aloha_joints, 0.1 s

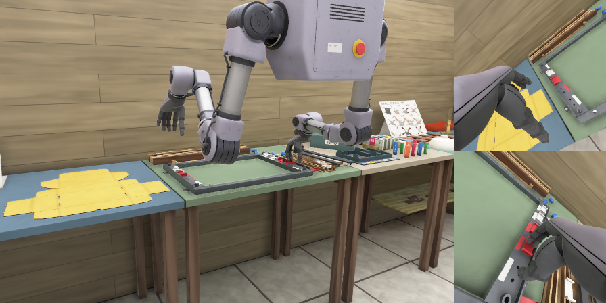R joints 5 9 91 9 -62 0, 501 -326 56, -6 0 -100, 100 1 -6, 53, tips 15 12 124, 24 80 125, 5 81 125, -11 40 66, -27 38 59. L joints 1 11 133 9 -96 8, 430 300 256, 0 0 -100, -100 0 0, 96, tips 15 12 123, 26 -105 124, 5 -106 125, -16 -106 122, -40 -102 103. Torso joints 731. Base. Camera -781 716 462, 86 -45 -22, -46 -89 0
[0.015, 0.196, 2.323, 0.159, -1.682, 0.134, 1.00, 0.015, 0.012, 0.123, 0.026, -0.105, 0.124, 0.005, -0.106, 0.125, -0.016, -0.106, 0.122, -0.040, -0.102, 0.103, 0.084, 0.152, 1.585, 0.154, -1.085, -0.004, 0.56, 0.015, 0.012, 0.124, 0.024, 0.080, 0.125, 0.005, 0.081, 0.125, -0.011, 0.040, 0.066, -0.027, 0.038, 0.059, 0.731, 0.000, 0.000, 0.000]

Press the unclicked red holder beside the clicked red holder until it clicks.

[0.013, 0.196, 2.324, 0.159, -1.681, 0.135, 1.00, 0.015, 0.012, 0.123, 0.026, -0.105, 0.124, 0.005, -0.106, 0.125, -0.016, -0.106, 0.122, -0.040, -0.102, 0.103, 0.072, 0.147, 1.552, 0.153, -1.043, -0.011, 0.55, 0.015, 0.012, 0.124, 0.024, 0.080, 0.125, 0.005, 0.081, 0.125, -0.012, 0.040, 0.065, -0.027, 0.038, 0.059, 0.731, 0.000, 0.000, 0.000]
